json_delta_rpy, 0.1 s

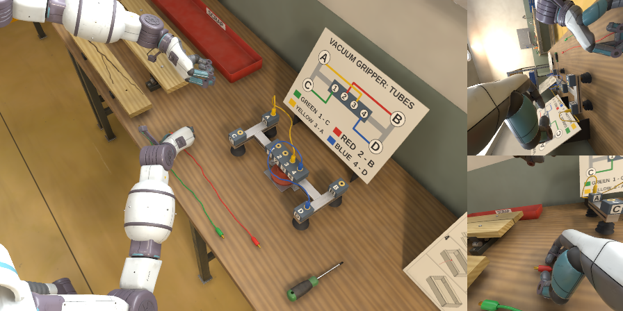R 671 237 -1, 5 64 -76, 100 -9 -1, 9, tips 25 37 133, 26 80 135, 9 54 93. L 846 220 233, 80 -42 -42, 42 90 -11, 9, tips 24 -37 133, 26 -79 135, 9 -55 93. Camera 321 -635 1229, 32 46 -83, 82 -57 0

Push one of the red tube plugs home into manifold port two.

{"right": {"grip": 0.03, "thumb": {"thumb_x": 0.0, "thumb_y": 1.0, "thumb_z": 0.0}}}
